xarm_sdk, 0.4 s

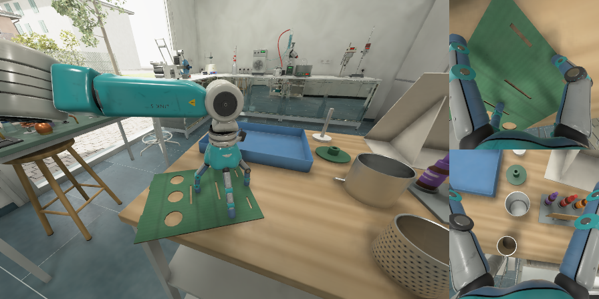R 408 -296 267, 50 1 -87, -57 -75 -33, 126, tips 0 -105 99, 104 0 100, 0 104 100, -104 0 100. L 444 90 14, -1 0 -100, 41 -91 0, 112, tips 0 62 123, 96 0 108, 0 -64 123, -96 0 108. Base. Head 13 30. Camera 164 21 288, 84 20 -50, 23 -97 0
right.set_servo_cartesian([408.0, -296.3, 266.8, -159.1, -21.6, -45.4])
right.set_gripper_position(850)
right.move_thumb(0.0, -105.0, 98.9)
right.move_index(103.9, 0.0, 100.4)
right.move_middle(0.0, 103.9, 100.4)
right.move_ring(-103.9, 0.0, 100.4)
left.set_servo_cartesian([443.5, 89.9, 14.0, -179.9, 0.3, 24.1])
left.set_gripper_position(756)
left.move_thumb(0.0, 62.1, 123.2)
left.move_index(96.0, 0.0, 108.4)
left.move_middle(0.0, -63.5, 123.0)
left.move_ring(-96.4, 0.0, 108.4)
base.move(0.0, 0.0, 0.0)
head.move(13.2, 30.1)

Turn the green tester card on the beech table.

right.set_servo_cartesian([408.1, -296.3, 266.6, -159.0, -21.6, -45.4])
right.move_thumb(0.0, -105.0, 98.7)
right.move_index(105.1, 0.0, 99.2)
right.move_middle(0.0, 105.0, 99.3)
right.move_ring(-105.1, 0.0, 99.2)
left.set_servo_cartesian([437.9, 78.2, 7.7, -179.9, 0.6, 12.9])
left.set_gripper_position(686)
left.move_thumb(0.0, 63.4, 123.2)
left.move_index(95.9, 0.0, 108.5)
left.move_middle(0.0, -62.7, 123.4)
left.move_ring(-96.6, 0.0, 108.6)
base.move(0.1, 0.0, 0.0)
